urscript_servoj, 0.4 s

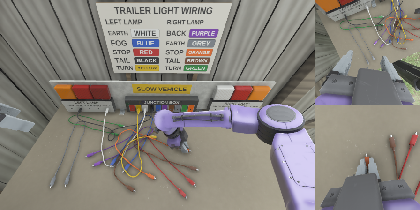R joints 91 20 70 96 -47 -125 -135, 428 -124 19, -13 -49 -86, -97 26 0, 12. L joints 154 103 65 121 -25 -135 45, 375 407 301, 32 -21 -92, -55 -84 0, 80. Torso joints 745. Base. Head 0 46. Camera 130 1 622, 69 1 -72, 1 -100 0
servoj([1.5868, 0.3536, 1.2145, 1.6821, -0.8264, -2.1741, -2.3609]) # right
rq_move(224) # right
servoj([2.6840, 1.7969, 1.1387, 2.1185, -0.4422, -2.3636, 0.7769]) # left
rq_move(38) # left
set_torso([0.745])
set_base([0.000, 0.000, 0.0000])
set_head([0.0081, 0.8090])

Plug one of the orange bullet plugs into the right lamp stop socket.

servoj([1.5978, 0.3624, 1.2307, 1.6980, -0.8024, -2.2044, -2.3410]) # right
rq_move(255) # right
servoj([2.6840, 1.7955, 1.1403, 2.1177, -0.4396, -2.3651, 0.7787]) # left
set_base([0.000, 0.000, 0.0001])
